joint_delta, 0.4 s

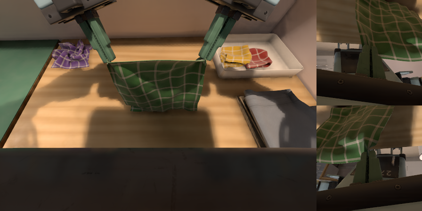R joints 129 35 -72 100 130 -100 79, 412 -100 1053, -40 31 -86, -12 -95 -29, 2. L joints 131 36 -75 100 131 -100 79, 412 106 1047, -41 -29 -87, 12 -96 26, 2. Torso joints 338. Base. Head 0 62. Camera 201 0 1220, 47 0 -88, 0 -100 0

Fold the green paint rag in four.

R472502466488437530444498 L473500465486439530440498 T501 B500500500
